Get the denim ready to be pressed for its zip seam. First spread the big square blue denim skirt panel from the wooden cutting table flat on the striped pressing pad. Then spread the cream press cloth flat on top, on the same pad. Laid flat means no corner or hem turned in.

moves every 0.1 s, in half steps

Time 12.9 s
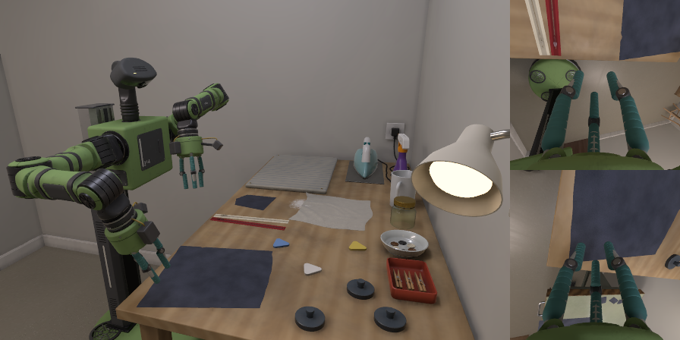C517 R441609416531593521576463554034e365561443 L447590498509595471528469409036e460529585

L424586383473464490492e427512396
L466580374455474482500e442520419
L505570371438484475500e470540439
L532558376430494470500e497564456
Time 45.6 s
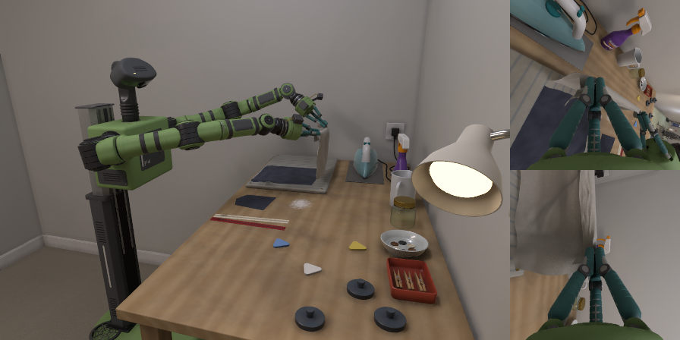C517 R558566579590523538505410544004e444555527 L575566625567562458542423453004e471552651

L496496501
hold
hold
hold
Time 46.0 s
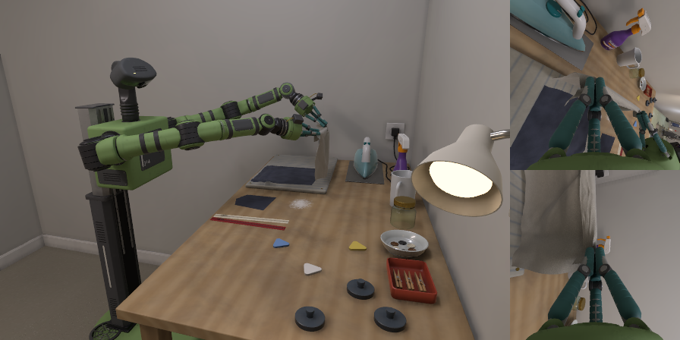C517 R558566579590523538505410544004e444555527 L575565626567562459542423453004e471552652

hold
hold
hold
hold
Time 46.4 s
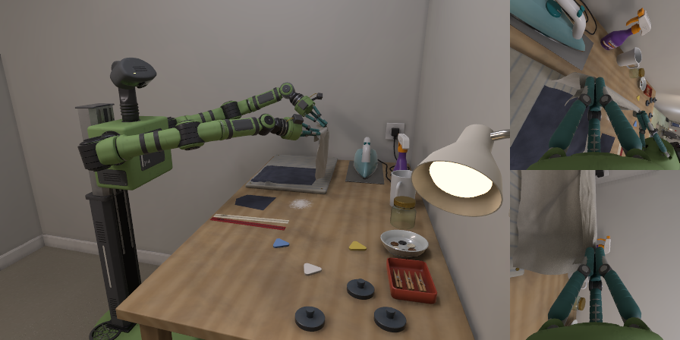C517 R558566579590523538505410544004e444555527 L575565626567562458542423453004e471552652

hold
hold
hold
hold
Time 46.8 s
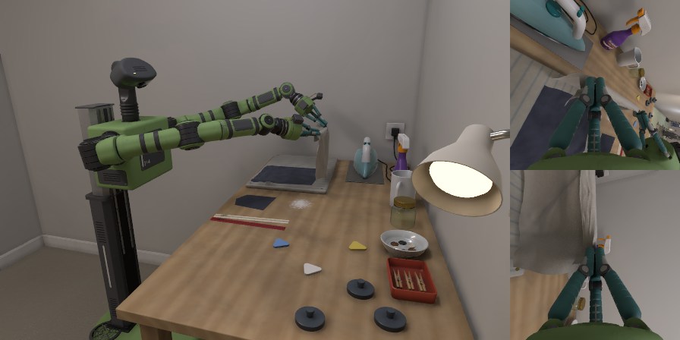C517 R558566579590523538505410544004e444555527 L575565626567562458542423453004e471552652

hold
hold
hold
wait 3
R498514501499500503500 L498512501501502502500
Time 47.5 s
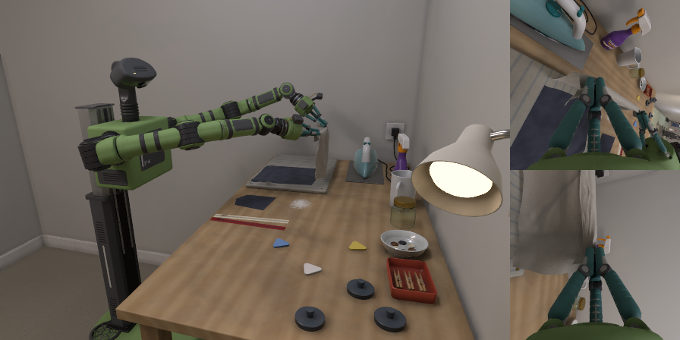C517 R558566579590523538505410544004e444555527 L575565626567562458542423453004e471552652

R494530502496500506500 L494528502499502504500
R483550506492502513500 L481548507501504510500e491512522
R469560513487502524500 L466560512505504515500
R446552521483502536500 L444556522509506518500
